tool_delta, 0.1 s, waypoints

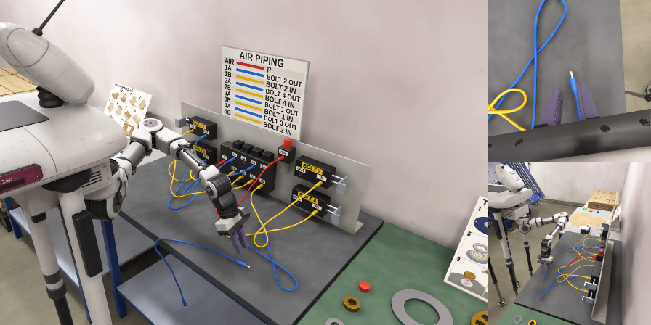R 21 782 912, 35 91 -22, -53 0 -85, 23. Base. Camera 1705, 2 46 89, 100 -4 0

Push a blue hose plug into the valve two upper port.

R492500518 B500500500
